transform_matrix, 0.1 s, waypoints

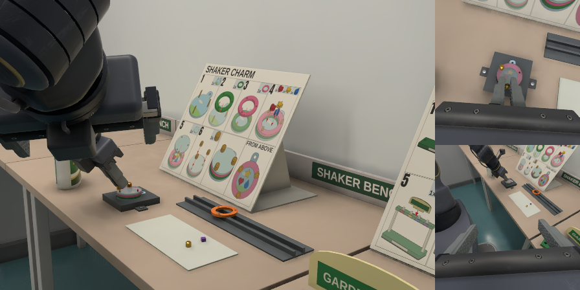R 279 -92 266, 25 82 -51, 96 -25 8, 110. L 427 428 52, 54 22 -81, 37 -93 -1, 9. Camera 200 -570 370, 40 89 -23, 91 -41 1
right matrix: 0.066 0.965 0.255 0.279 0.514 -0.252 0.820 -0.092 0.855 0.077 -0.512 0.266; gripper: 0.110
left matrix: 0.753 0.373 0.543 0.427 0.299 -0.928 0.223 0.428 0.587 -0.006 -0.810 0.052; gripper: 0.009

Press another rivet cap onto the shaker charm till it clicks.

right matrix: 0.066 0.965 0.255 0.279 0.513 -0.252 0.820 -0.092 0.856 0.077 -0.512 0.266
left matrix: 0.753 0.373 0.543 0.428 0.299 -0.928 0.223 0.427 0.587 -0.006 -0.810 0.050; gripper: 0.000
